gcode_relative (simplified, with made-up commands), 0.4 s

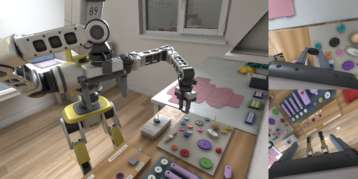R 402 -36 1106, 0 0 -100, 0 -100 0, 110. L 326 416 845, 1 0 -100, 100 -5 1, 36. Base. Camera 847 -198 1369, -77 45 -45, 53 85 -6

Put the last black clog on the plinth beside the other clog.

T2 G91 G1 X-13.6 Y-87.2 Z34.7 A0.0 B0.3 C10.9 S25.9
